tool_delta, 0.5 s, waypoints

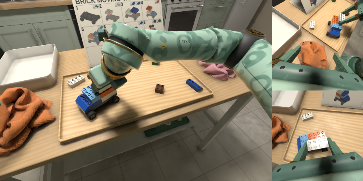R -103 284 316, -41 81 42, 72 0 69, 63. L -363 230 223, 44 79 44, 70 1 -71, 110. Base. Head -21 45. Camera 379, 0 71 70, 100 0 0

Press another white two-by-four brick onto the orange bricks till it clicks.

R500500499500504500485 L500500500 B500500500 E500501
